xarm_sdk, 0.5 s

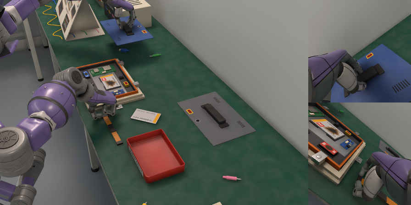R 509 -79 -1, 0 -1 -100, 90 44 0, 7, tips 18 31 108, 18 61 110, 6 46 63, -10 43 56. L 580 394 118, 0 0 -100, -94 -34 0, 21, tips 15 -27 124, 21 -63 126, 4 -63 125, -12 -63 122. Base. Camera 647 -1016 768, 3 80 -61, 100 -5 -2
right.set_servo_cartesian([508.8, -78.8, -1.2, -179.9, 0.4, 116.0])
right.set_gripper_position(66)
right.move_thumb(18.5, 30.6, 108.0)
right.move_index(17.9, 60.6, 109.7)
right.move_middle(6.2, 45.5, 63.1)
right.move_ring(-9.8, 42.9, 55.8)
left.set_servo_cartesian([580.0, 394.5, 117.8, 179.9, 0.1, -70.3])
left.set_gripper_position(189)
left.move_thumb(14.9, -26.5, 124.4)
left.move_index(21.4, -63.0, 125.7)
left.move_middle(3.8, -62.7, 125.3)
left.move_ring(-12.4, -63.0, 121.5)
base.move(0.0, 0.0, 0.0)

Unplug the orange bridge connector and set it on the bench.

right.set_servo_cartesian([509.1, -77.6, 25.9, -179.9, 0.4, 116.0])
right.set_gripper_position(190)
right.move_thumb(17.0, 19.0, 106.9)
right.move_index(16.8, 73.4, 107.7)
right.move_middle(6.2, 44.6, 68.1)
right.move_ring(-9.9, 41.9, 60.8)
left.set_servo_cartesian([580.0, 394.3, 118.5, 179.9, 0.1, -70.3])
left.set_gripper_position(54)
left.move_thumb(14.1, -40.6, 121.1)
left.move_index(20.6, -56.7, 124.1)
left.move_middle(4.4, -56.7, 122.6)
left.move_ring(-12.1, -60.8, 120.6)
base.move(-0.2, -0.1, 0.0)
